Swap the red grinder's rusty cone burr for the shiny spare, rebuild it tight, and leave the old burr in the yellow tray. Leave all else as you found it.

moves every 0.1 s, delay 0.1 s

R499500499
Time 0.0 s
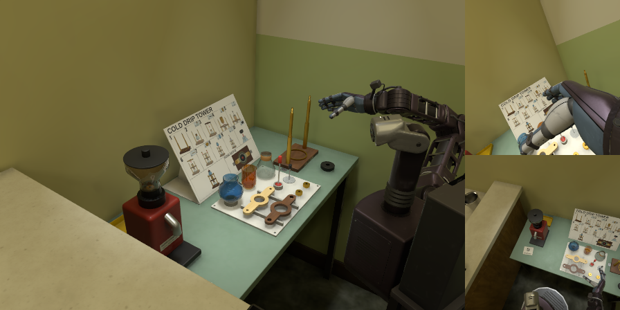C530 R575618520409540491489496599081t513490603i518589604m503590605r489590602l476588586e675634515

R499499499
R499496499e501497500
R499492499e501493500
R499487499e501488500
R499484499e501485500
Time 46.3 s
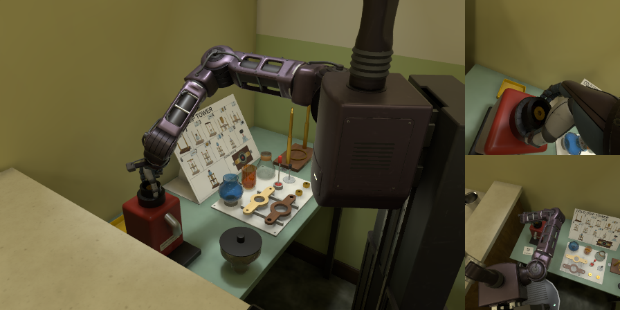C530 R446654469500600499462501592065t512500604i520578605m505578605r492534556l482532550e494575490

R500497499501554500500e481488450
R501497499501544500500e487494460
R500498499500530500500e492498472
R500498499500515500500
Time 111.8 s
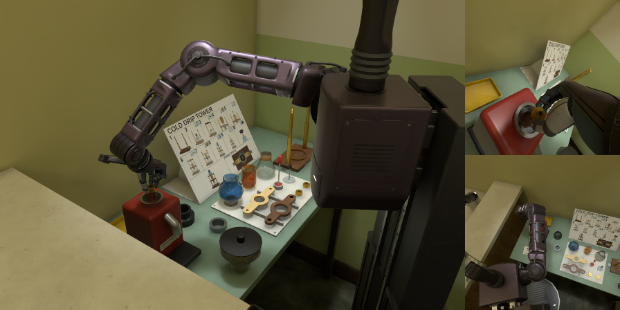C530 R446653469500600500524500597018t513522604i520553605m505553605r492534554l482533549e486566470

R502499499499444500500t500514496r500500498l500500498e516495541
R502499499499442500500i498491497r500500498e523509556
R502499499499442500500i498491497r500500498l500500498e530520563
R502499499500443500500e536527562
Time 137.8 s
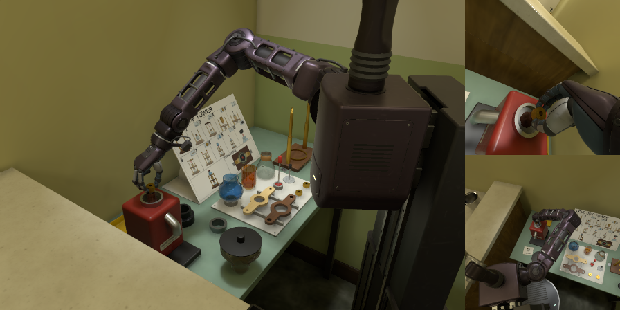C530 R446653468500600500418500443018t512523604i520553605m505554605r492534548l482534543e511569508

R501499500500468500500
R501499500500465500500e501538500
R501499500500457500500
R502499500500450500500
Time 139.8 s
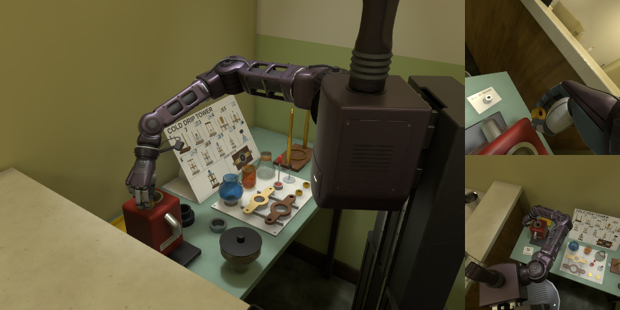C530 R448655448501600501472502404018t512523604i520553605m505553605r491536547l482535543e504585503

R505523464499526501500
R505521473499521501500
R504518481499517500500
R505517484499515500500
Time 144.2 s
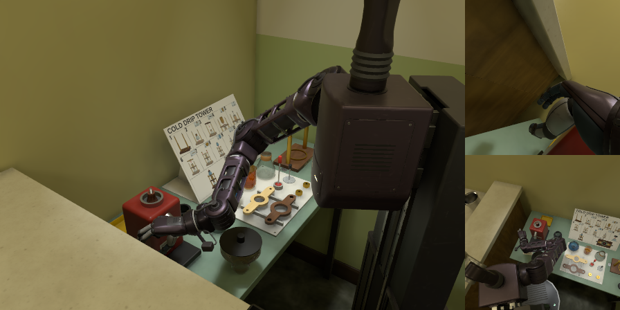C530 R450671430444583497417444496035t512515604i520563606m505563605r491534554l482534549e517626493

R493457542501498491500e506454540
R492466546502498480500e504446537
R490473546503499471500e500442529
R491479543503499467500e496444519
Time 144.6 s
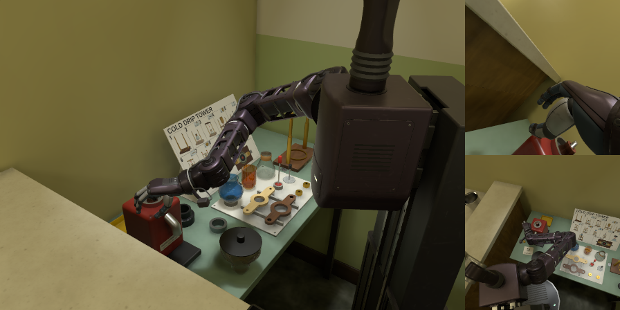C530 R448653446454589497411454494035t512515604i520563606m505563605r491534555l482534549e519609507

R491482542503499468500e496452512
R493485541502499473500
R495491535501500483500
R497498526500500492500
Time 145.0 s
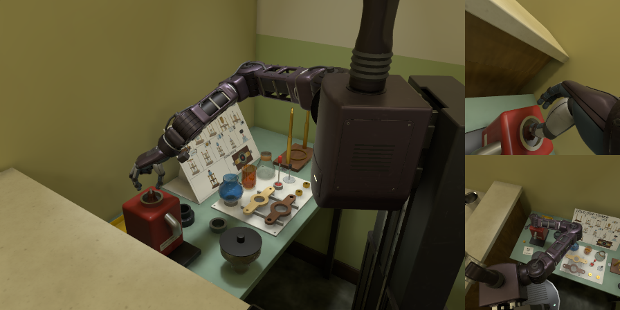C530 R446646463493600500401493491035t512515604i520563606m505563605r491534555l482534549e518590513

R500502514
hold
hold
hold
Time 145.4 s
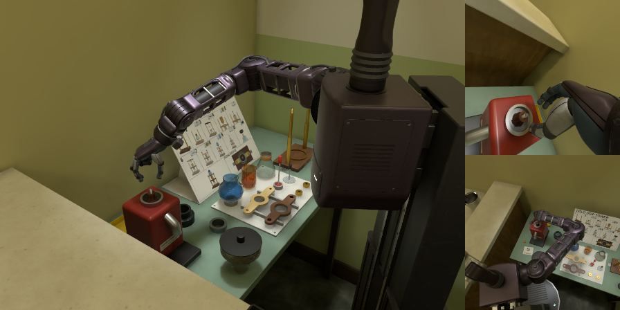C530 R445646471500600500400500491035t512515604i520563606m505563605r491534555l482534549e520588515

hold
R501509496t501502500i500499500m500499500l501499501
R501517493
R501524493
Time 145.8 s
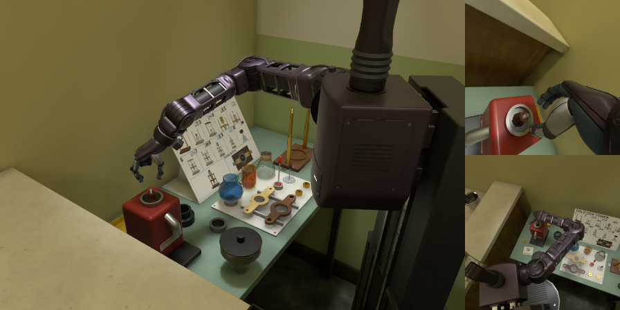C530 R445647471500600500400500491035t512515604i520563606m505563605r491534555l482533550e520588515

R501524495
R501521497
R501515498
R501507499
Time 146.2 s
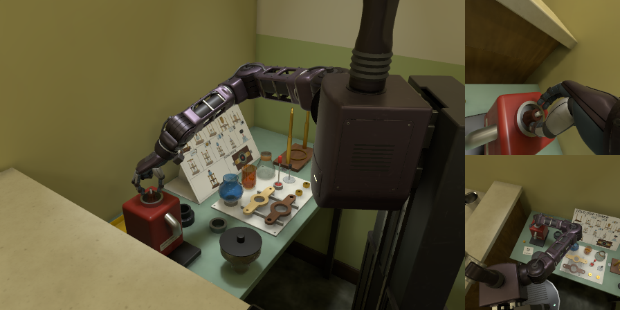C530 R445656469501600500400501491033t513517604i520562606m505562605r491534555l482533550e518593513

R501502499
hold
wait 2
Rt500505500i500494500m500495500
hold
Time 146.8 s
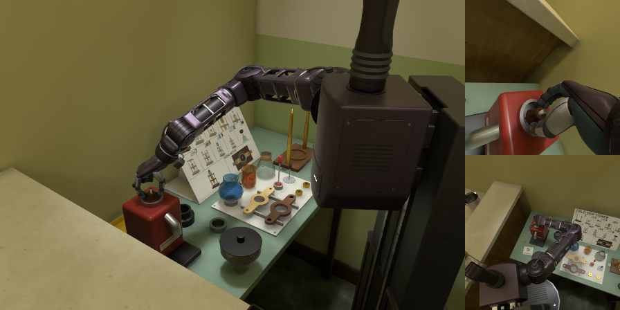C530 R446658469501600500400501491032t513517604i520562606m505562605r491534555l482533550e518594512

Ri500493500m500494500
Rt500504500i500493500m500494500
Rt500504500i500493500m500494500
Rt500504500i500493500m500494500
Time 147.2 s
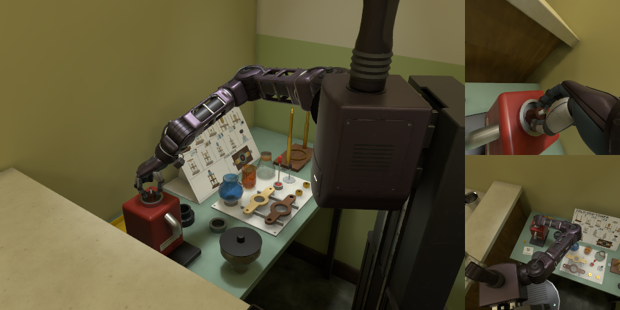C530 R445658469500600500400500491018t513522605i520553606m505554606r491534555l482533550e518594512

Rt500502500i500498499m500494500
R501500499t500503499i499496498m500498499
Rt501510497i498493497m500496497r500500499l500500499
Rt501512497m500496497r500500497l500500498
Ri499493498l501500498
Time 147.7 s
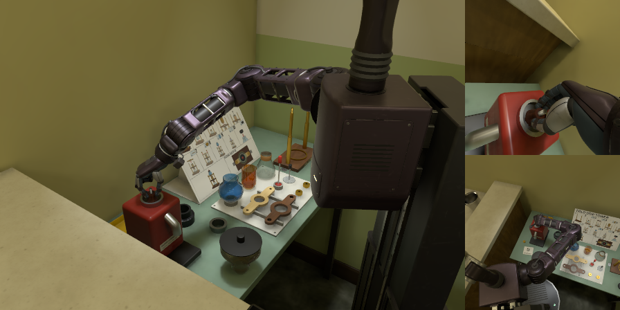C530 R445658469500600500400500491015t513524604i520551606m505551605r491534555l482533550e518594512

R501498499l501500498
R501496499r500500498l501500498
R501492499m500495498r500500498l500500498
R501486499
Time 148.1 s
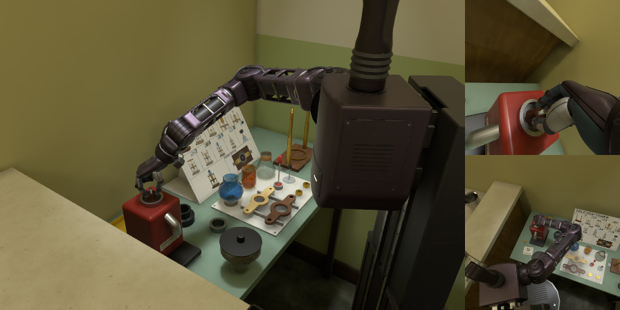C530 R445658469501600500400501491014t513525604i521551606m505552605r491534552l483533547e518594512

R501479499r500500498l500500498
R501474499e502487504
R500473499t501512497i498492498r500500498l500501498e502486504
R501477499t501513496i498491497m499494497r500501498e501487503
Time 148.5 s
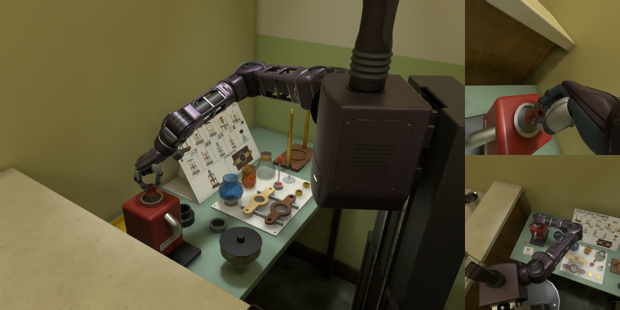C530 R445651469500600500400500492014t513525605i521550606m506552605r492534550l482533545e519591514

R501486499t501515495m499493497
R501494499l500501499
Rr500501499
hold
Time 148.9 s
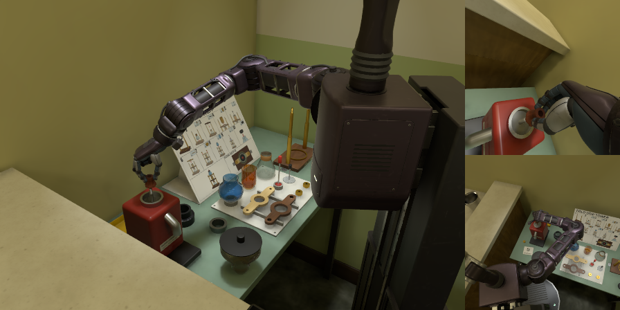C530 R446645469500600500400500491013t512525604i521550606m505551605r492535548l482534544e519587514

hold
R507499509500503504500
R514498519499506509500
R523496532499511517500
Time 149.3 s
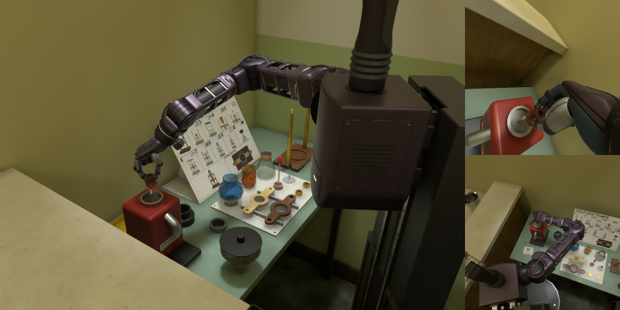C530 R447645471497600500400497494013t512525604i521550606m505551605r492535547l482535543e520587515

R528495538500514522500
R531495541502516525500
R529496539503515524500
R523496531503512519500
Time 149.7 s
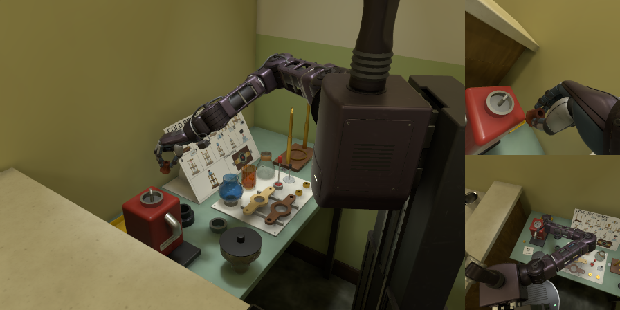C530 R457643486469595504406468512013t512525604i521550606m505551605r492535547l482535543e539589523

R516496523502508513500
R508498512501504507500
hold
R500500500
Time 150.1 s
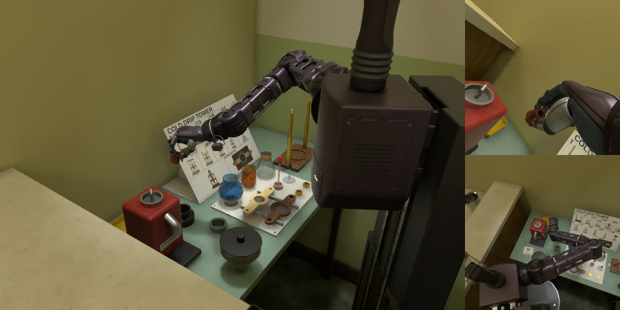C530 R462642495454588510414453520013t512525604i521550606m505551605r492535547l482535543e550587525

hold
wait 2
B501499500
Rt503515495i498491497m500494498r500501499 B509495498
B522488495
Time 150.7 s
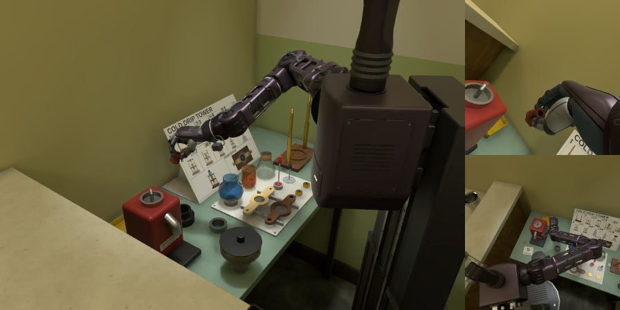C530 R462642495455588510414453520013t512525604i521550606m505551605r492535547l482535543e550587525

B533482492
B536479491
B530483493
B516491497
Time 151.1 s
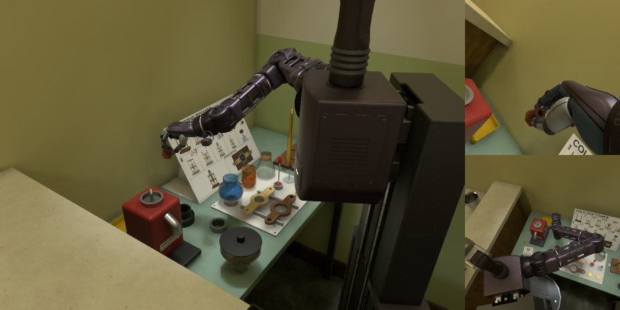C530 R453642504455589511414454522013t514525604i521550606m505551605r492536547l482535543e542587533

hold
hold
hold
hold
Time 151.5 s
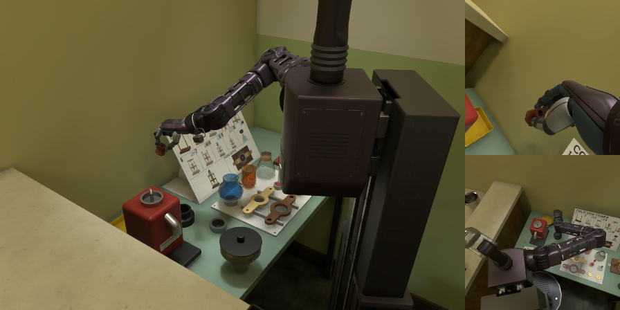C530 R450642507455588512414453522013t514525604i521550606m505551605r492536547l482535543e539587536

hold
hold
hold
hold
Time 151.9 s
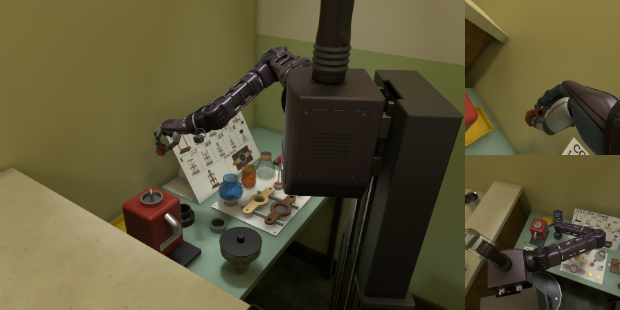C530 R450642508455589511414454522013t514525604i521550606m505551605r492536547l482535543e539587535

R501500499t501514495
R500505499e501505500
R500511500e501511500
R500517499e501518500
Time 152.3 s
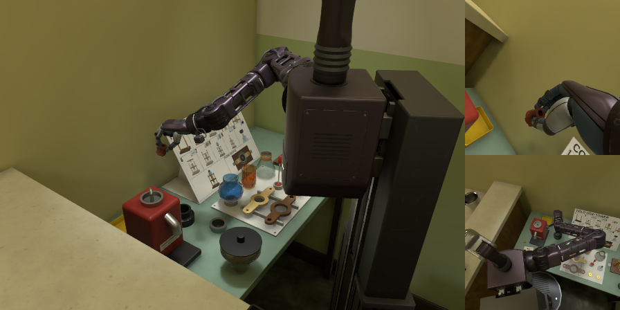C530 R450643508455589511414453522013t513525604i521550606m505551605r492536547l482535543e539588535

R500522499e500521500
R500526498e499523500
R500525499e499523500
R500524499e500523500
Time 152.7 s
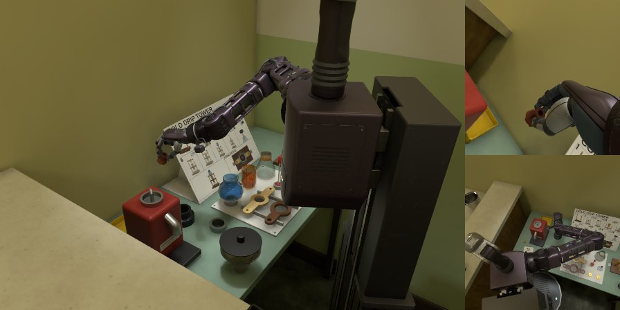C530 R450652508455589511414453522013t513525604i521550606m505551605r492536547l482535543e539596535

R500522499e501523500
R501522499e501522500
R500520499e501521500
R500519499e501520500
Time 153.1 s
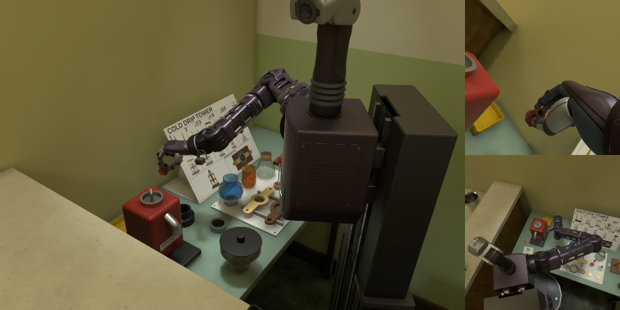C530 R450661508455589511414453522013t513525604i521550606m505551605r492536547l482535543e538605535

R500519499e501520500
R501520499e501520500
R500519499e500520500
R500521499e500521500
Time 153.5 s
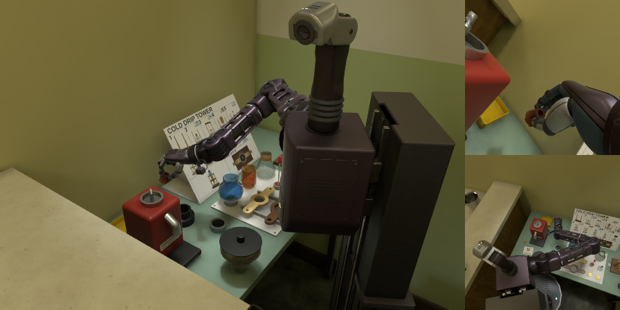C530 R450669508455589511414453522013t513525604i521550606m505551605r492536547l482535543e539613535

R500520499e501521500
R500520499e501520500
R501517499e501518500
R500518499e500519500
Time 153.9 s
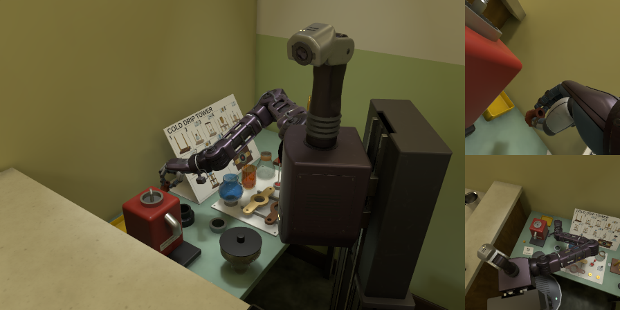C530 R450678508455589511414454522013t513525604i521550606m505551605r492536547l482535543e539622535

R500517499e501519501
R500514499e502518501
R500507499t500514496i498490496
hold
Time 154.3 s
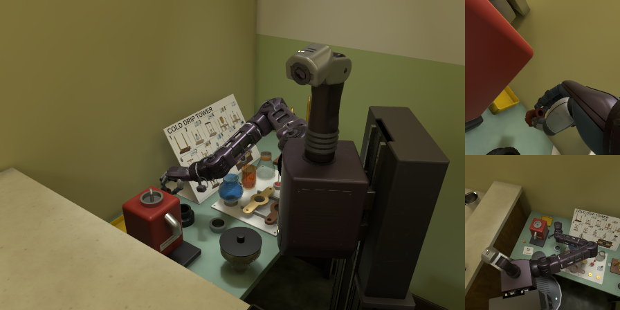C530 R450685508455589511414454522013t513525604i521550606m505551605r492536547l482535543e539629536

hold
hold
hold
R497492500500493497500t503515495i498492497
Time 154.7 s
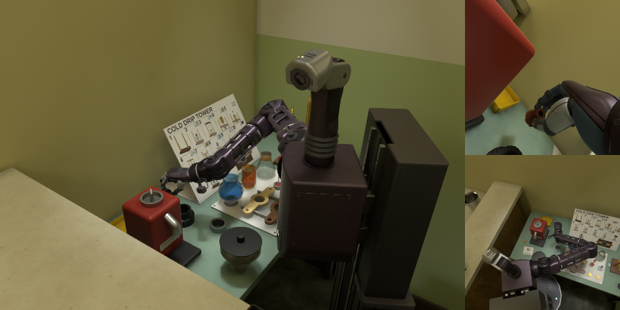C530 R450685508455589511414453522013t511524604i521549605m505551605r492536547l482535543e539630536

R492484500499486494500
R486481500499480492500
R482486500500478491500
R479489500500477491500
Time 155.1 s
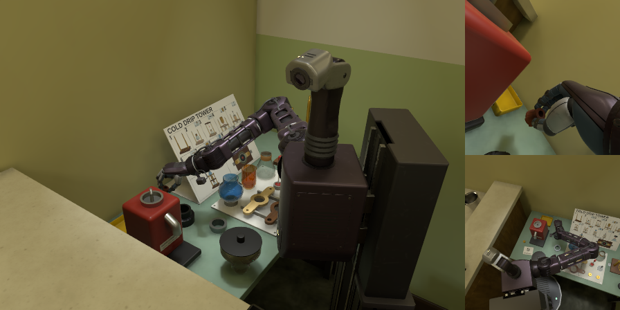C530 R447681508460592504409460509013t512524604i521549605m505551605r492536547l482535543e541627536

R478493499501478491500
R479495499502478492500
R480497499502478492500
R478498500503476491500
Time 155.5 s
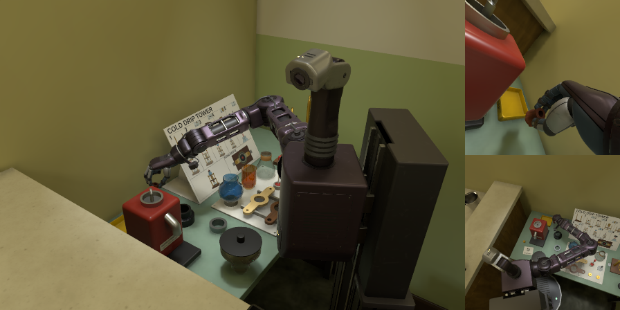C530 R439678508472596495406472480013t512525604i521549605m505551605r492536547l482535543e534626535

R475500498505472490500
R472502496506468489500
R470507496507466490500
R474512497507470492500
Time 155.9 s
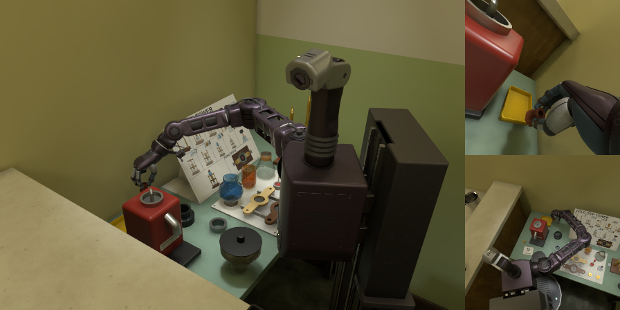C530 R430678508488599493417486446013t512525604i521549605m505551605r492536547l482535543e518627531

R482516498507476494500t503515496m500494497
R492515499506484496500
hold
R501502500
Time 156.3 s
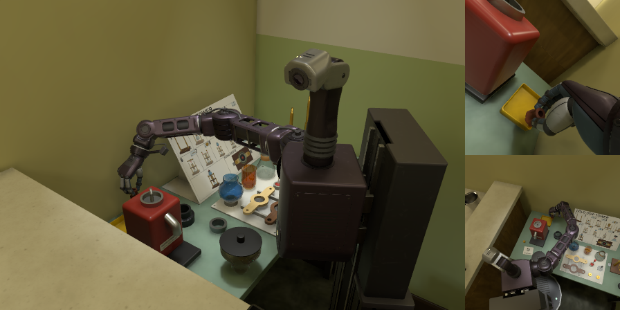C530 R422684507500600499440499420013t513524604i521549605m505551605r492536547l482535543e499631519

hold
hold
R500512499
R501524499
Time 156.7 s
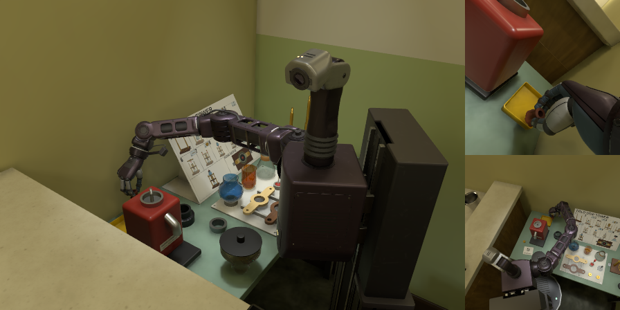C530 R422685508500600500441500419013t513524604i521549605m505551605r492536547l482535543e498631519

R501531499
R501527500
R501517499
R501506499
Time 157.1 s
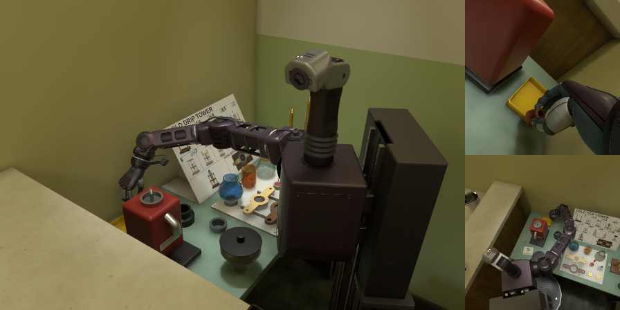C530 R422695508500600500441500419013t513524604i521549605m505551605r492536547l482535543e496637517

hold
R501499499
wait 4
R501498499
hold
hold
hold
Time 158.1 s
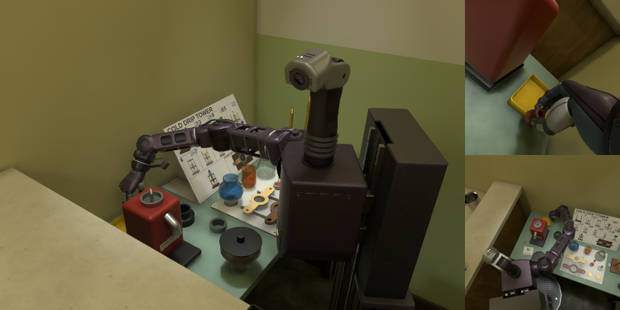C530 R422697508500600500441500419013t513524604i521549605m505551605r492536547l482535543e496638516

R498499488
R495500476
R492504465
R491509463
R494517473
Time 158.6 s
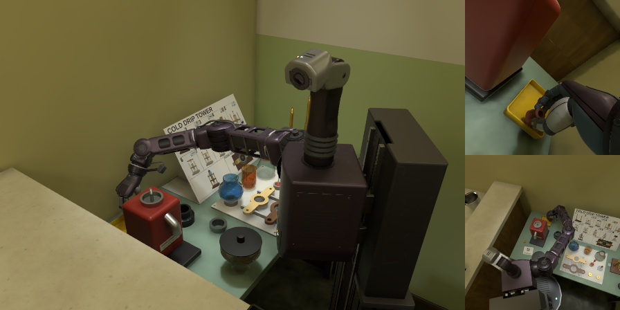C530 R420698500500600500441500419013t513524604i521549605m505551605r492536547l482535543e495638515

R498521486
R500519496
R501514499
hold
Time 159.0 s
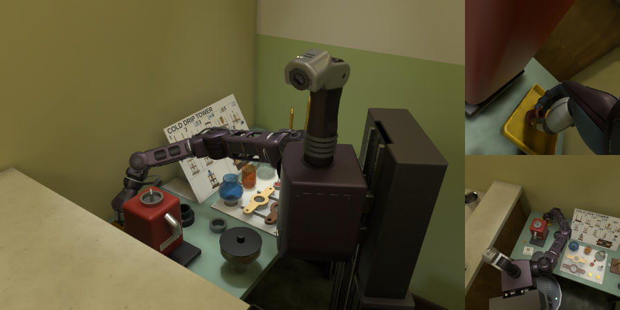C530 R418705493500600500441500419013t513524604i521549605m505551605r492536547l482535543e492643511

R501502499
hold
hold
R501499499500499500500t501508498i499495499m500498499
Rt499500500i500499500m500499500
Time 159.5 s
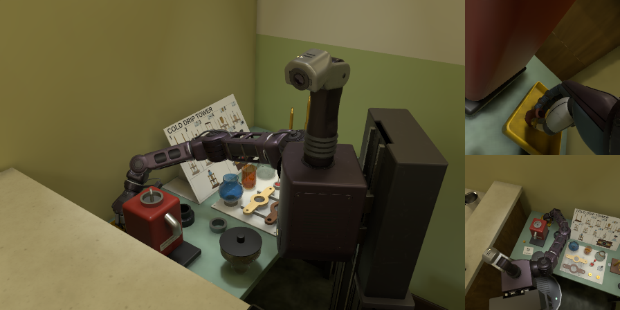C530 R418707493500600500441500419013t513524604i521549605m505551605r492536547l482535543e492644510

Rt500498500i500502500m500502500
R501498499t500496500i500504500m500504500
R501493499t500491500i500513500m500511500r500500501l500500501
R501485499i499511500r500497503l501498502
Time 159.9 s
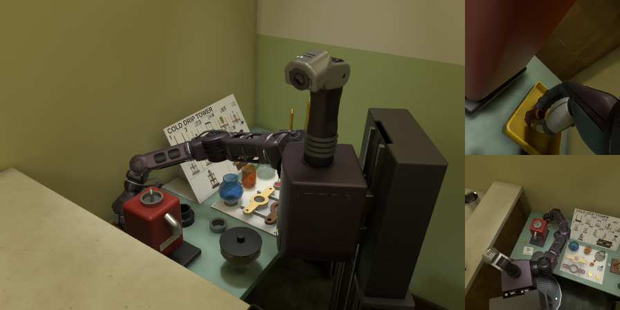C530 R418707493500600500442500419018t513521604i521552606m505553605r492536547l482535543e492644510

R501476499t500497500i499507499m500506500r500499504l500499504e502485508
R501469499500501500500r500499503l500499503e503481510
R500463500r500500505e503480510
R501462499t500501500r500499504l500500501e502482509
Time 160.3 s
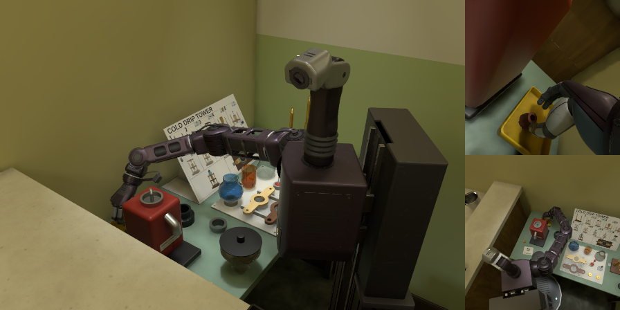C530 R418699493500600500442500419034t513515605i520562605m505562605r492535551l482533546e493639513

R501466499r500500504l500500501e503482508
R501474499l501500501e502487505
R501485499r500500501l501500501
Rl500500501
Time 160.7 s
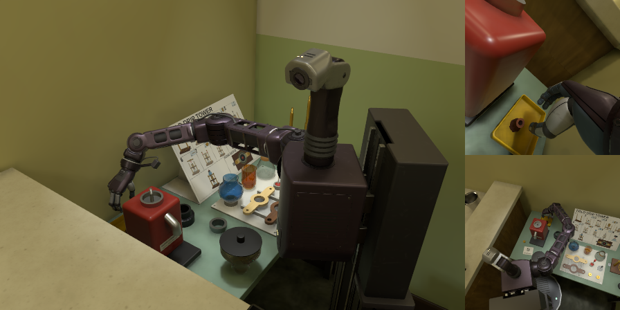C530 R418686493500600500441500419033t513516605i520562605m505562605r492534555l482533548e494632516

Rl500500501
Rl500500502
hold
R501498499
R501493499e500494500
R501487499e500487500
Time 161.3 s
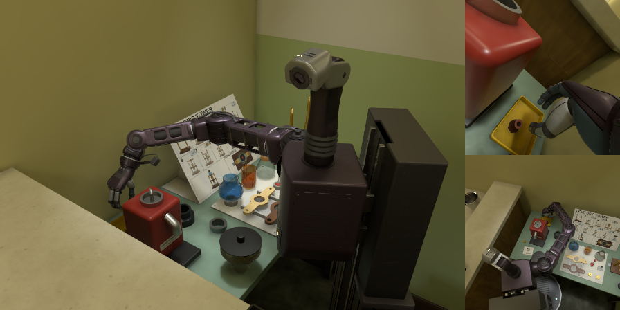C530 R418685493500600500441500419033t513516605i520562605m505562605r492534556l482533550e495631516

R501480499e499481499
R501476499e499477500
R501471499e500474500
R501469499e500474501
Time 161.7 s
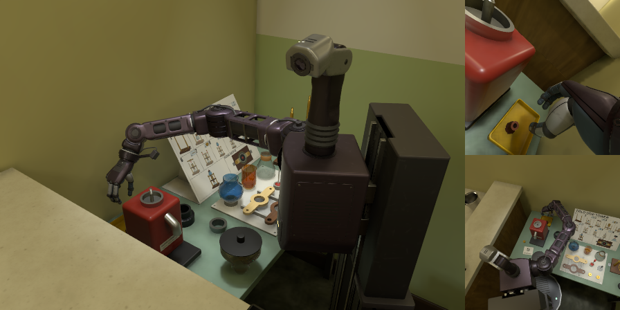C530 R418678493500600500441500419033t513516605i520562605m505562605r492534556l482533550e494624516

R501472499e500475500
R501474499e500476500
R501476499e499476500
R501475499e500476500
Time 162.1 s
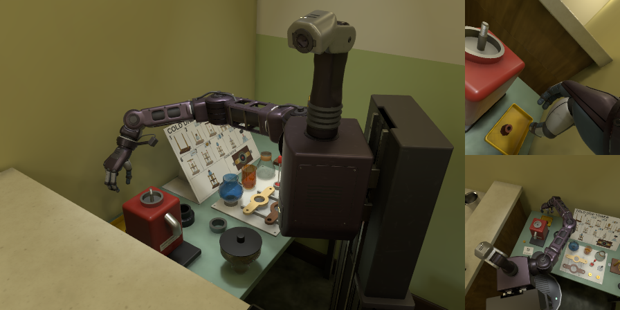C530 R418667493500600500441500419033t513516605i520562605m505562605r492534556l482533550e495614516

R501475499e500476500
R501475499e500476500
R501475499e500476500
R501475499e500475500
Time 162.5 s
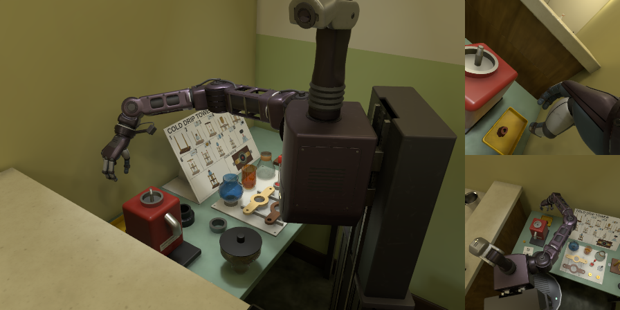C530 R418657493500600500441500419033t513516605i520562605m505562605r492534556l482533550e495604516

R501475499e499476500
R501476499e500477500
R501478499e499478499
R501482499e499479499
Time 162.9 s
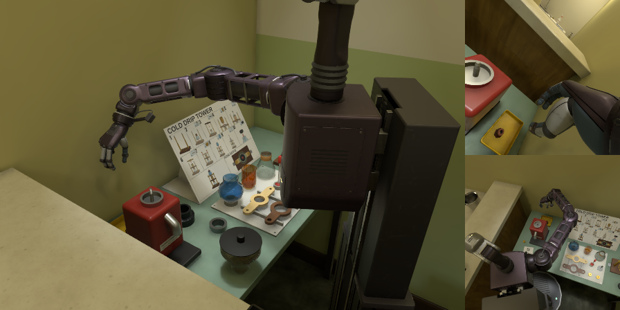C530 R418647493500600500441500419033t513516605i520562605m505562605r492534556l482533550e495595516

R501489498e499486499
R501495498
hold
hold
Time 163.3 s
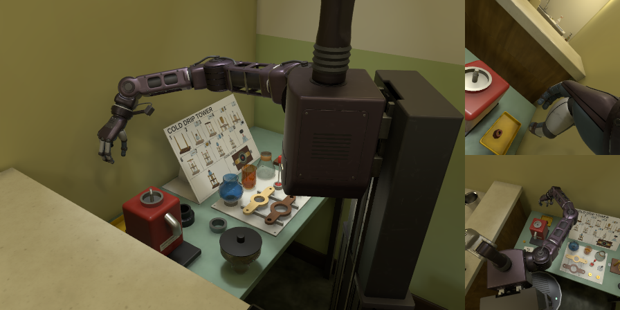C530 R418643493500600500441500419033t513516605i520562605m505562605r492534556l482533550e494589516

hold
hold
R501499499 B498501501
B489506503
B476514506
